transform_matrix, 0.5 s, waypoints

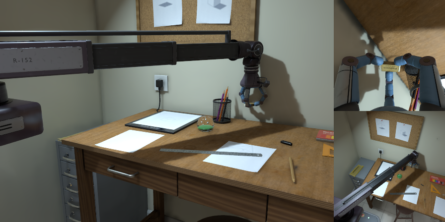R 945 -450 824, 9 0 -100, -49 87 -4, 27, tips 0 -23 132, 18 9 131, -19 10 132. Camera -337 -832 1112, 82 52 -23, 53 -85 -2
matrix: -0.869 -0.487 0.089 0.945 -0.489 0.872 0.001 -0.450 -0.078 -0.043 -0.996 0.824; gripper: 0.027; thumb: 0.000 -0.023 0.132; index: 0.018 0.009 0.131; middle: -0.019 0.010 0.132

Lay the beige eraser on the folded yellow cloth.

matrix: -0.869 -0.487 0.085 0.936 -0.489 0.872 0.000 -0.451 -0.074 -0.041 -0.996 0.839; gripper: 0.013; thumb: 0.000 -0.021 0.130; index: 0.015 0.009 0.130; middle: -0.015 0.007 0.130
